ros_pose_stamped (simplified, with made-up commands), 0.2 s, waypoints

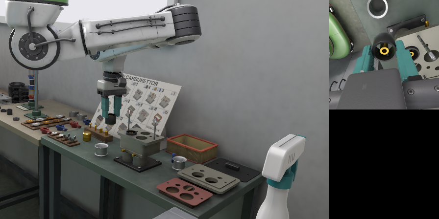R 682 125 979, 1 0 -100, 99 -14 0, 39. Base. Camera -104 -782 1306, 75 62 -24, 65 -75 8
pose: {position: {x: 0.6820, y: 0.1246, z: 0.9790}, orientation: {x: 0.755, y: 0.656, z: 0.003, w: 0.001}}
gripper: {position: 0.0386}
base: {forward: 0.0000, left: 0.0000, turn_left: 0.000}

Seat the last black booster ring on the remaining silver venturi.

pose: {position: {x: 0.6901, y: 0.0745, z: 0.9877}, orientation: {x: 0.764, y: 0.646, z: -0.002, w: 0.000}}
gripper: {position: 0.0288}
